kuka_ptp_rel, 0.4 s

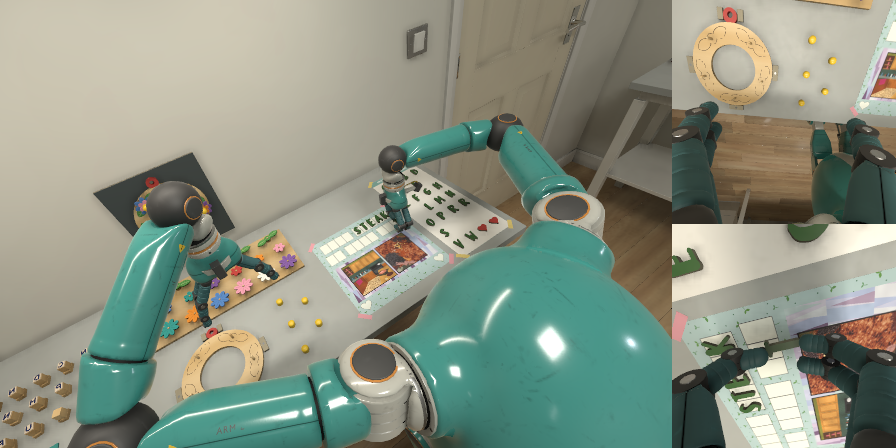R joints 109 65 -70 112 -86 91 86, 479 -146 28, -2 -1 -100, -97 24 1, 27, tips 0 -23 130, 12 22 131, -12 20 130. L joints 106 101 -37 115 -60 115 -39, 385 338 235, 0 -1 -100, 0 -100 1, 126, tips 0 75 145, 12 -74 147, -12 -74 147. Torso joints 343. Base. Camera -43 298 717, 66 -30 -69, -55 -82 -17

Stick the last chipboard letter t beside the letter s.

R: PTP_REL {A1 3.58, A2 -15.16, A3 -1.42, A4 -16.93, A5 -2.19, A6 1.40, A7 -1.63}
R: GRIP(11.4)
R: SET_thumb({thumb_x 0.0, thumb_y 1.0, thumb_z 1.1})
R: SET_index({index_x 0.0, index_y -1.3, index_z -0.3})
